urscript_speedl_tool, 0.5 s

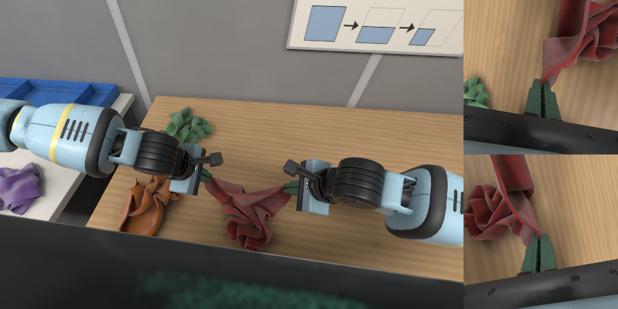R 147 486 292, -31 84 46, 17 -42 89, 3. L -67 488 328, 33 88 35, -16 42 -89, 3. Base. Head 8 50. Camera 1435, 0 77 64, 100 0 0

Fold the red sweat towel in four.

speedl(in_tool([0.013, 0.136, -0.110, 0.04, -0.15, -0.11]), a=5) # right
rq_move(251) # right
speedl(in_tool([0.029, -0.113, -0.114, 0.03, -0.04, -0.11]), a=5) # left
rq_move(249) # left
set_base([0.000, 0.000, 0.000])
set_head([0.00, 0.00])
